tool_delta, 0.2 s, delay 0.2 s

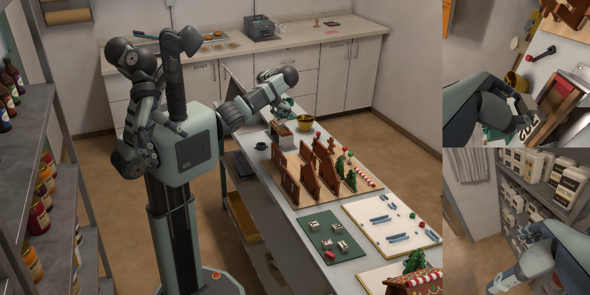R -134 423 694, 61 74 -28, -57 16 -81, 81, tips 13 -10 103, 18 89 104, 3 90 105, -11 90 102. L 258 920 1740, -7 97 25, -96 0 -28, 17, tips 11 -19 104, 12 -60 105, 6 -37 53, -8 -36 47. Base. Camera 1048, -3 53 85, 100 6 0

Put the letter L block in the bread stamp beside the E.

R501502502500500500500 L502501508500500500485t501483495i503518495m500500500r500500500 B500500500
